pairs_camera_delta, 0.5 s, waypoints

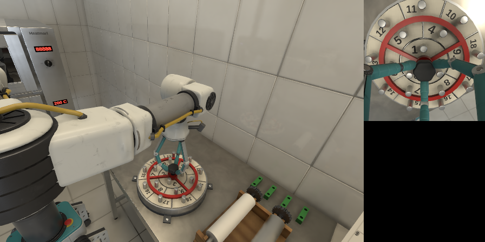R -30 166 621, -7 86 51, -36 46 -81, 31, tips 0 -22 199, 20 11 199, -19 11 199. Base. Camera 543, 7 -86 -51

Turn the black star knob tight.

position x=+0 y=-1 z=+0 rotation rx=-3.8 ry=+52.6 rz=+31.5 grip=-15 thumb thumb_x=+0 thumb_y=+16 thumb_z=-5 index index_x=-21 index_y=-9 index_z=-7 middle middle_x=+21 middle_y=-13 middle_z=-8 | base forward=+0 left=+0 turn_left=+0.0
